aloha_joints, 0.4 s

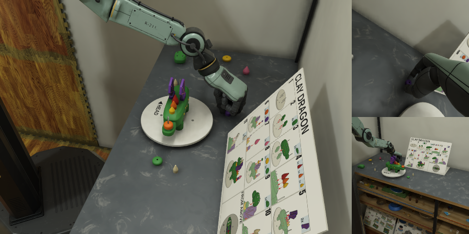R joints 29 32 35 -17 -32 28, 661 -339 20, 0 0 -100, 71 -70 0, 5, tips 19 39 148, 21 73 150, 8 52 83, -13 48 74. Torso joints 824. Base. Camera 251 -992 715, 24 68 -69, 94 -34 -1
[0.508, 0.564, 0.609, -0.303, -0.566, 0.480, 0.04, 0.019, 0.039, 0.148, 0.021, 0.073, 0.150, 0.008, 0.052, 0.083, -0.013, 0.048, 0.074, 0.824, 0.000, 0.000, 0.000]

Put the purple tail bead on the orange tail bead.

[0.508, 0.558, 0.627, -0.297, -0.577, 0.473, 0.00, 0.021, 0.051, 0.145, 0.023, 0.062, 0.147, 0.008, 0.052, 0.076, -0.013, 0.050, 0.069, 0.824, 0.000, 0.000, 0.000]
